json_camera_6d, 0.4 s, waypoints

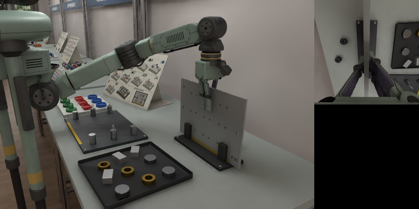R 171 1 876, 1 95 30, -88 16 -45, 6. Base. Camera 1305, 0 -95 -31
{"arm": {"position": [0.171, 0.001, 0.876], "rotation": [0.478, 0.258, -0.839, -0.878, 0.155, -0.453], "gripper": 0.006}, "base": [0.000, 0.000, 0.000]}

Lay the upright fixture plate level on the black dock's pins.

{"arm": {"position": [0.164, -0.084, 0.853], "rotation": [0.479, 0.256, -0.839, -0.878, 0.140, -0.458], "gripper": 0.000}, "base": [0.000, 0.000, 0.000]}
